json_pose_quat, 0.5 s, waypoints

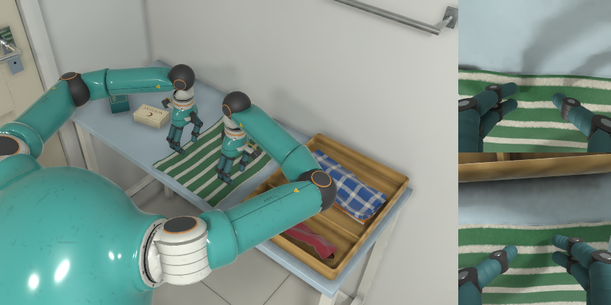R 513 -129 33, -1 0 -100, -98 22 1, 43, tips 0 -31 146, 12 30 147, -12 29 146. L 555 58 32, 0 0 -100, 97 -22 0, 43, tips 0 31 146, 12 -30 147, -12 -29 147. Base. Camera -309 -545 966, 65 34 -68, 47 -88 1
{"right": {"position": [0.513, -0.129, 0.033], "rotation": [0.007, 0.624, -0.781, -0.002], "gripper": 0.043, "thumb": [0.000, -0.031, 0.146], "index": [0.012, 0.030, 0.147], "middle": [-0.012, 0.029, 0.146]}, "left": {"position": [0.555, 0.058, 0.032], "rotation": [0.001, 0.782, 0.623, 0.000], "gripper": 0.043, "thumb": [0.000, 0.031, 0.146], "index": [0.012, -0.030, 0.147], "middle": [-0.012, -0.029, 0.147]}, "base": [0.000, 0.000, 0.000]}

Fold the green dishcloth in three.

{"right": {"position": [0.513, -0.129, 0.019], "middle": [-0.012, 0.030, 0.146]}, "left": {"position": [0.555, 0.059, 0.017], "rotation": [0.000, 0.782, 0.623, -0.004]}}
